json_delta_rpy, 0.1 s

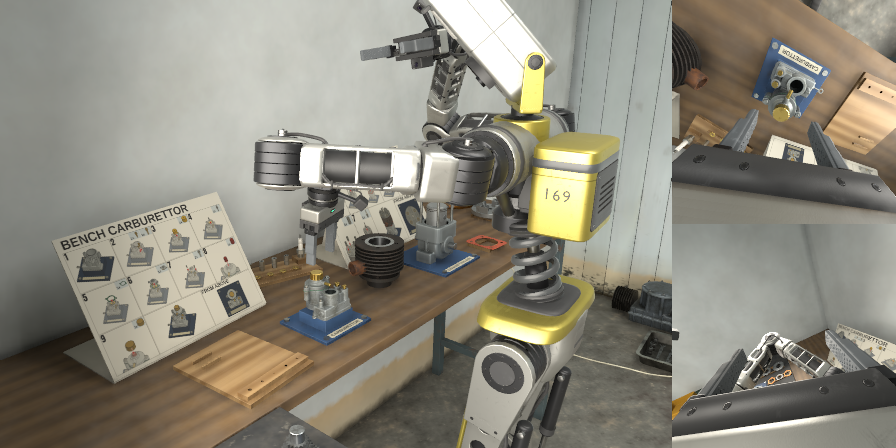R 294 82 1421, 26 96 -7, 95 -27 -15, 110. L 412 157 993, 11 -2 -99, -13 99 -3, 70. Base. Camera -371 1106 1482, 58 -75 -33, -79 -61 -2

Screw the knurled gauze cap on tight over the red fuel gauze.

{"left": {"position": {"x": -3.3, "y": 0.1, "z": 1.7}, "rotation": {"roll": -1.9, "pitch": -0.8, "yaw": 11.3}}}
